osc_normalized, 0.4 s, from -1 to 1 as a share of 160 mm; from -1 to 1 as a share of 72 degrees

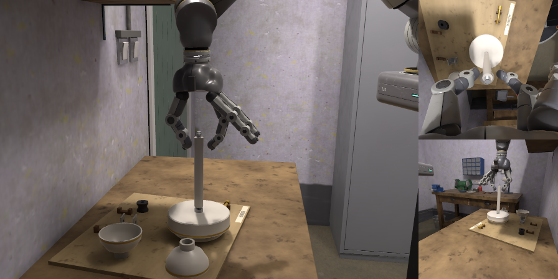R 658 -1 243, -3 2 -100, -91 40 4, 36, tips 0 -31 176, 30 124 157, 0 28 178, -30 125 157. Camera 856 937 482, -22 -94 -24, -97 23 1

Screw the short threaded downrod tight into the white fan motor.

[0.000, 0.000, 0.000, 0.000, 0.000, 0.000, 0.72, 0.000, 0.042, -0.006, 0.000, 0.000, 0.000, 0.000, -0.051, -0.008, 0.000, -0.012, 0.009]
